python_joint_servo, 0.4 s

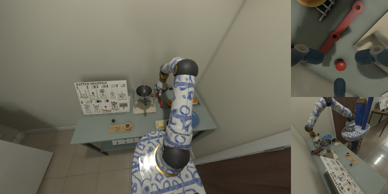R joints 23 45 12 87 -10 50 -101, 571 -125 125, 0 2 -100, -6 100 2, 48, tips 0 -32 133, 27 16 133, -27 16 133. Torso joints 587. Base. Camera 14 135 805, 61 -13 -78, -21 -98 0
arm.servo_j([0.394, 0.784, 0.217, 1.520, -0.179, 0.866, -1.756])
arm.gripper.move(0.048)
arm.move_thumb(0.000, -0.032, 0.133)
arm.move_index(0.027, 0.016, 0.133)
arm.move_middle(-0.027, 0.016, 0.133)
torso.move(0.587)
base.move(0.000, 0.000, 0.000)

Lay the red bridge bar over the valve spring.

arm.servo_j([0.356, 0.951, 0.155, 1.489, -0.177, 0.713, -1.612])
arm.move_index(0.028, 0.015, 0.133)
